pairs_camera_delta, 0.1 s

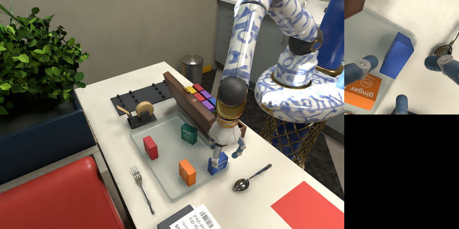R 162 133 699, 4 76 65, 47 56 -68, 69, tips 0 -43 147, 36 21 146, -36 21 146. Base. Camera 674, -4 -75 -66

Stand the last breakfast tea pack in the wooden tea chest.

position x=+1 y=+10 z=+11 grip=-7 thumb thumb_x=+0 thumb_y=+5 thumb_z=+0 index index_x=-5 index_y=-3 index_z=+0 middle middle_x=+4 middle_y=-2 middle_z=+0 | base forward=+0 left=+0 turn_left=+0.0
